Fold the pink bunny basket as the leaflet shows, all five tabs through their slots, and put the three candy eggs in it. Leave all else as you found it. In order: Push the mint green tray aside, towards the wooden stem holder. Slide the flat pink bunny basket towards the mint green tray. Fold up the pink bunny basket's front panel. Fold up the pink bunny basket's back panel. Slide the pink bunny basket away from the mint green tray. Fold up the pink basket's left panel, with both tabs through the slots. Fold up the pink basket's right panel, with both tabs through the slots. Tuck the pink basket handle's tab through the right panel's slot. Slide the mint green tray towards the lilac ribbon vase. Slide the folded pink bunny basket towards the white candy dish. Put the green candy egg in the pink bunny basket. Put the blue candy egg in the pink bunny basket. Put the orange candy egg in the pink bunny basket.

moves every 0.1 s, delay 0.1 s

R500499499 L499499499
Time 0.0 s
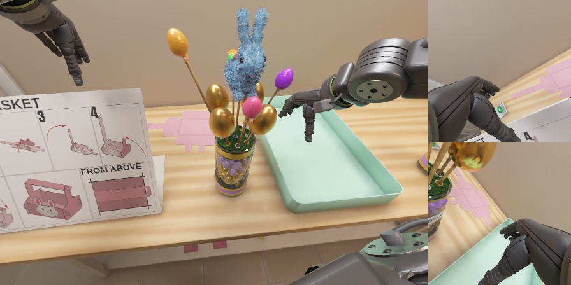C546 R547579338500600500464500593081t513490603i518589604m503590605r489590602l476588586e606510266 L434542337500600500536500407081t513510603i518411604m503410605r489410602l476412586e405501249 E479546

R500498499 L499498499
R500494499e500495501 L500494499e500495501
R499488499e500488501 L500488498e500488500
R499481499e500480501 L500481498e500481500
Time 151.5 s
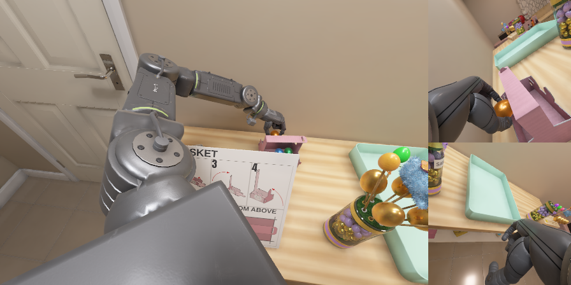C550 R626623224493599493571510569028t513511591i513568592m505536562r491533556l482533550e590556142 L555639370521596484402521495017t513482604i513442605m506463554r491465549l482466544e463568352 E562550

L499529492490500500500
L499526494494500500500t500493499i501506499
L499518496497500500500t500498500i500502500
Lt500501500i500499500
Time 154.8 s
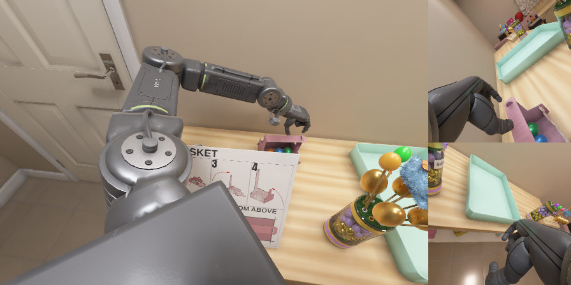C550 R626622224493599493571510569028t513511591i513568592m505536562r491533556l482533550e590555142 L568622362521598500402521499024t513486605i513436606m506463562r492466555l482467550e466562354 E562550

L486509498
L489509498
L494509498
L497508499
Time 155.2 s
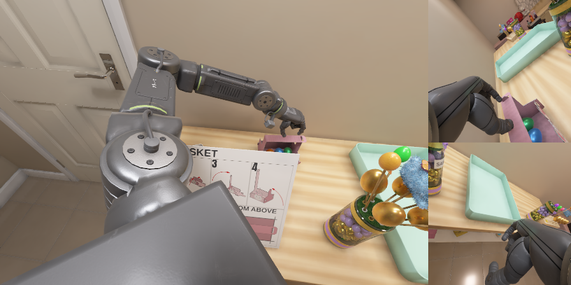C550 R626622224493599493571510569028t513511591i513568592m505536562r491533556l482533550e590555142 L565625362521598500402521499024t513486605i513436606m506463562r492466555l482467550e463562353 E562550

L499506499
hold
hold
hold
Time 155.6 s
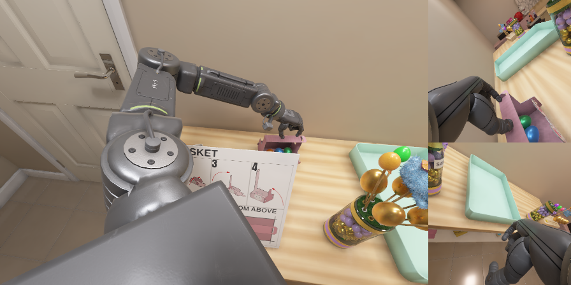C550 R627622225493599493571510569028t513511591i513568592m505536562r491533556l482533550e590555142 L564627362521598500402521499023t512485605i513436606m506463562r492466555l482467550e463563353 E562550

hold
L499492499
L495483500t500503500i500498500
L481474502t500508500i500492500
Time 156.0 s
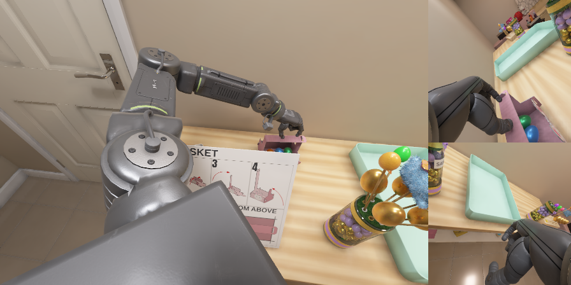C550 R627622225493599493571510569028t513511591i513568592m505536562r491533556l482533550e591555142 L564626362520598500402520499023t512485605i513436606m506463562r492466555l482467550e463562353 E562550

L466471505t500513500i500487500
L454470506t500514500i500486500
L450471507
L449472507500500500500
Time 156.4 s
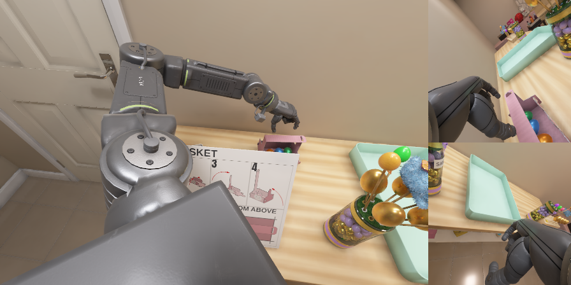C550 R626622224493599493571510569028t513511591i513568592m505536562r491533556l482533550e590555142 L555618363521598500402521499041t512497605i513424606m506463562r492466555l482467550e453558351 E562550

L449472507
L448472507
L451472506
L464480504
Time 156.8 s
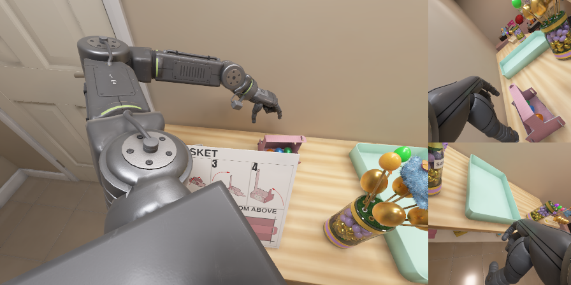C550 R627622224493599493571510569028t513511591i513568592m505536562r491533556l482533550e591555142 L537607366521598501402521498048t512502605i513420606m506463562r492466555l482467550e435551342 E562550

L480489502
hold
hold
hold
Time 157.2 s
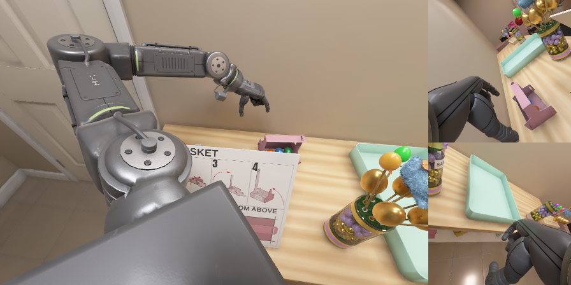C550 R627622225493599493571510569028t513511591i513568592m505536562r491533556l482533550e591555142 L530604367521598501402521499048t512502605i513420606m506463562r492466555l482467550e432550340 E562550

hold
hold
hold
hold
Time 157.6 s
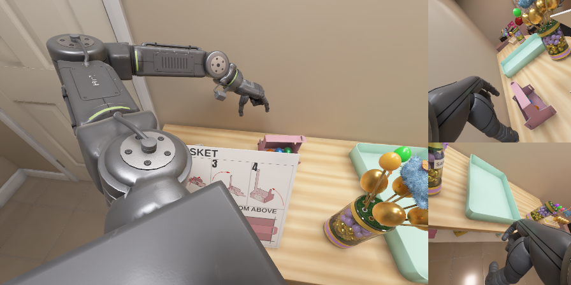C550 R627622224493599493571510569028t513511591i513568592m505536562r491533556l482533550e591555142 L530604367521598500402521499048t512502605i513420606m506463562r492466555l482467550e431550340 E562550

hold
hold
hold
hold
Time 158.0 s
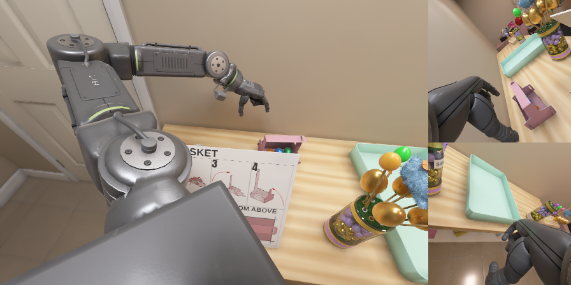C550 R627622224493599493571510569028t513511591i513568592m505536562r491533556l482533550e591555142 L530604367521598500402521499048t512502605i513420606m506463562r492466555l482467550e431550340 E562550

done
